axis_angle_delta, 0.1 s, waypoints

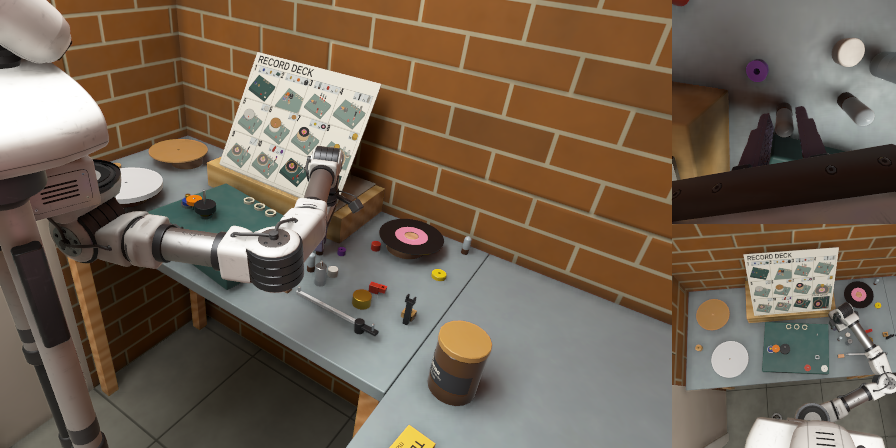R 730 -98 35, 0 0 -100, -81 -58 0, 28. Base. Camera 30 -835 719, 61 60 -52, 73 -68 8

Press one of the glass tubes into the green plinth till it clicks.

position: 0.0 0.0 0.1; rotation: -0.72 0.67 -0.20 0.2; gripper: 0.0
base: 0.0 0.0 0.0
